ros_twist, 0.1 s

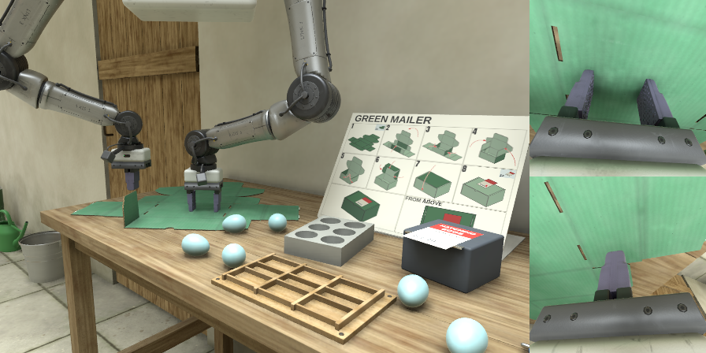R -86 -193 64, 0 0 -100, -17 -99 0, 0. L -19 12 15, 0 0 -100, -16 -99 0, 58. Base. Camera 1044 96 291, -98 7 -18, 8 100 0

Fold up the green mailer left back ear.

right_twist: {linear: {x: -0.185, y: -0.043, z: -0.075}, angular: {x: 0.00, y: 0.00, z: 0.00}}
right_gripper: {position: 0.000}
left_twist: {linear: {x: 0.000, y: 0.000, z: 0.000}, angular: {x: 0.00, y: 0.00, z: 0.00}}
left_gripper: {position: 0.058}
cmd_vel: {linear: {x: 0.000, y: 0.000}, angular: {z: 0.00}}
